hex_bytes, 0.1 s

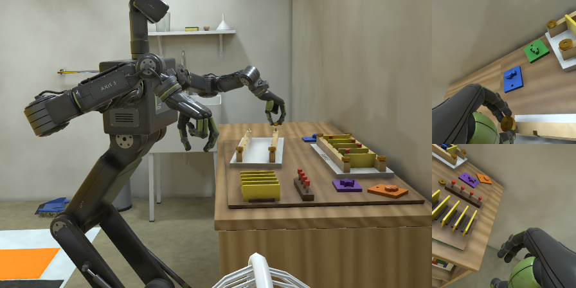R -53 259 1207, 0 100 0, 98 0 -20, 32, tips 15 23 125, 24 70 125, 6 71 126, -10 40 66, -22 39 59. L 236 344 2027, 2 100 3, -93 2 -37, 19, tips 15 -30 124, 24 -64 125, 6 -63 125, -10 -42 56, -22 -42 51. Base. Camera 445, -1 21 98, 100 3 0

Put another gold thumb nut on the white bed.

800800800800800800A958008008008008008008008008008008008008008008007FB7FA8298137FC800F56800800800800800800800800800800800800800800800800800800
